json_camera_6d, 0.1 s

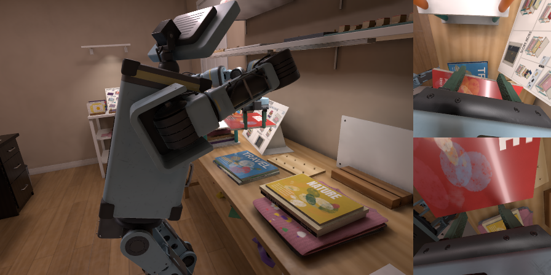R 212 -50 1034, 7 96 26, 99 -9 9, 70. L 177 -139 1312, 6 93 35, 99 -10 9, 71. Base. Camera 535, -7 -95 -31
{"right": {"position": [0.212, -0.050, 1.034], "rotation": [-0.115, -0.247, 0.962, 0.991, -0.092, 0.095], "gripper": 0.070}, "left": {"position": [0.177, -0.139, 1.312], "rotation": [-0.121, -0.345, 0.931, 0.991, -0.100, 0.091], "gripper": 0.071}, "base": [0.000, 0.000, 0.000]}

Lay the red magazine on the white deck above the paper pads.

{"right": {"position": [0.202, -0.066, 1.056], "rotation": [-0.118, -0.281, 0.952, 0.991, -0.102, 0.092], "gripper": 0.070}, "left": {"position": [0.172, -0.150, 1.318], "rotation": [-0.112, -0.324, 0.939, 0.992, -0.093, 0.086], "gripper": 0.070}, "base": [0.000, 0.000, 0.000]}
